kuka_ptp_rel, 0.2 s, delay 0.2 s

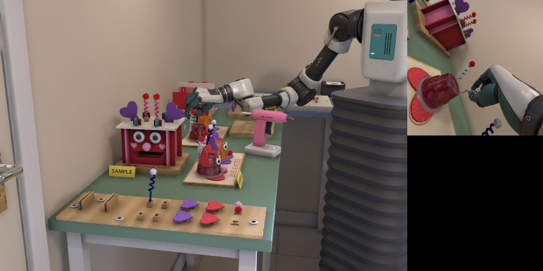R joints -7 38 102 -25 -28 35, 507 -462 91, 55 -49 -68, 82 15 55, 0, tips 15 35 124, 16 56 126, 7 44 71, -10 41 63, -22 39 57. Torso joints 360. Base. Camera 1346 811 434, -56 -78 -27, -81 58 0

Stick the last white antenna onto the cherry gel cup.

PTP_REL {A1 1.98, A2 1.27, A3 -0.22, A4 7.35, A5 -3.62, A6 0.53}
GRIP(0.3)
SET_thumb({thumb_x -0.9, thumb_y -0.9, thumb_z 0.9})
